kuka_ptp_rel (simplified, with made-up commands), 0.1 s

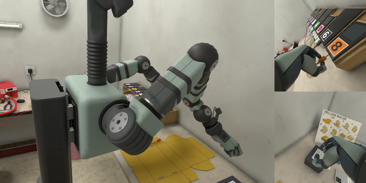R joints 135 2 25 113 62 0 99, 525 -263 202, 49 -1 -87, 0 -100 1, 11, tips 14 23 91, 15 56 92, 5 36 62, -8 34 55. L joints 113 -2 6 73 50 -29 69, 575 324 104, 7 0 -100, 4 -100 0, 0, tips 14 -29 91, 16 -44 92, 5 -38 53, -8 -37 47. Torso joints 753. Base. Camera -139 -573 647, 50 80 -33, 86 -51 8

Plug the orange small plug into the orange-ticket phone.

R: GRIP(11.4)
L: PTP_REL {A1 -0.08, A2 -0.05, A3 -0.04, A4 -0.19, A5 0.01, A6 -0.11, A7 -0.06}
L: GRIP(0.1)
